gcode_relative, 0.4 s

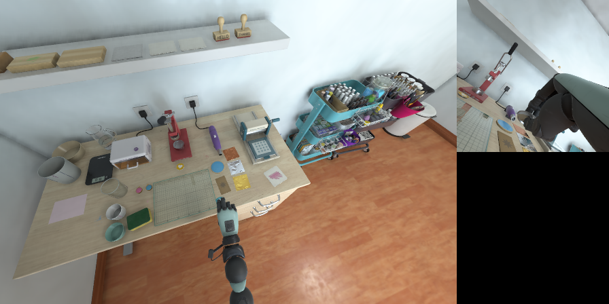R 438 -39 836, 81 -9 -58, 57 -7 82, 2, tips 15 35 123, 21 53 125, 5 52 124, -12 41 57, -27 38 53. Base. Head -17 57. Camera 266 -20 1508, 52 -16 -84, -30 -96 0

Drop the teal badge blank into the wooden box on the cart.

G91 G1 X36.7 Y-70.5 Z25.7 A0.0 B-0.2 C-7.8 S0.0
M100 (index) -1.1 -0.9 -0.1
M100 (ring) -0.2 1.2 -1.1
M100 (little) -0.2 1.2 -1.2
